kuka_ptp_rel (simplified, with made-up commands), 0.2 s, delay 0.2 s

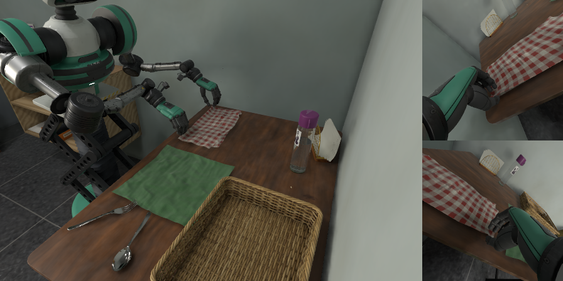R joints 72 5 -101 104 14 -95 104, 404 119 36, 19 1 -98, 98 0 19, 16, tips 15 31 124, 21 63 125, 4 62 125, -12 63 122, -27 65 109. L joints -26 32 28 124 42 -51 -2, 405 402 36, 19 1 -98, -98 0 -19, 17, tips 15 -31 124, 21 -63 125, 4 -63 125, -13 -63 121, -27 -65 109. Torso joints 226. Base. Camera 944 -634 589, -39 74 -55, 89 46 -2

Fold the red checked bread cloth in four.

R: PTP_REL {A1 2.11, A2 0.50, A3 2.47, A4 -0.15, A5 4.86, A6 4.67, A7 -8.11}
L: PTP_REL {A1 4.38, A2 6.11, A3 -2.10, A4 -2.05, A5 7.07, A6 -3.43, A7 -4.08}
